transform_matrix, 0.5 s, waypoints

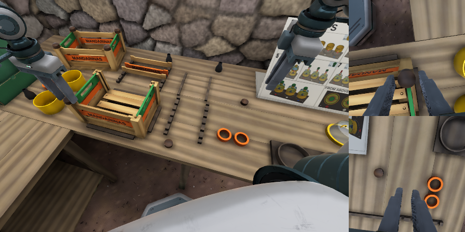R 377 -445 218, 0 0 -100, -82 57 0, 18. L 604 231 149, 0 0 -100, 57 82 0, 46. Base. Head -18 54. Camera 124 -24 559, 55 -18 -81, -32 -95 0
right matrix: -0.569 -0.822 0.001 0.377 -0.822 0.569 -0.002 -0.445 0.001 -0.002 -1.000 0.218; gripper: 0.018
left matrix: -0.822 0.570 -0.001 0.604 0.569 0.822 0.005 0.231 0.004 0.003 -1.000 0.149; gripper: 0.046
base: 0.000 0.000 0.000
head: -0.323 0.948

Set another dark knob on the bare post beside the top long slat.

right matrix: -0.569 -0.822 0.001 0.378 -0.822 0.569 -0.001 -0.445 0.000 -0.002 -1.000 0.217
left matrix: -0.822 0.569 -0.001 0.579 0.569 0.822 0.005 0.254 0.003 0.003 -1.000 0.190
